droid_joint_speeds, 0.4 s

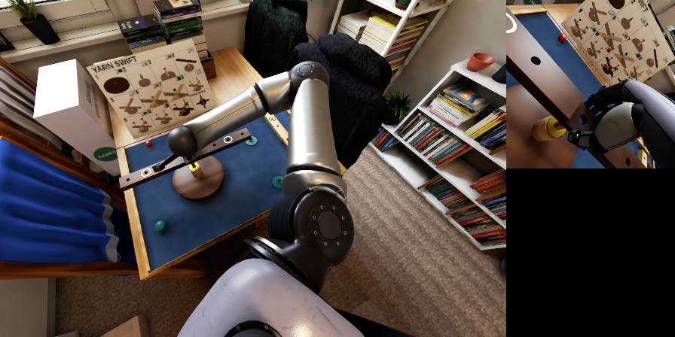R joints 111 61 56 125 52 73 -85, 476 -198 156, -1 -2 -100, 91 -40 0, 34, tips 13 16 104, 18 62 105, 3 62 105, -10 63 102. Torso joints 747. Base. Head -52 59. Camera 93 -55 664, 32 -40 -86, -78 -62 0

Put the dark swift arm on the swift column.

[-0.01, -0.01, 0.00, 0.00, -0.01, 0.00, 0.01, 0.76, 0.000, 0.000, 0.000, 0.000, 0.000, 0.000, 0.000, 0.000, 0.000, 0.000, 0.000, 0.000, 0.000, 0.000, 0.000, 0.000, 0.00, 0.00]
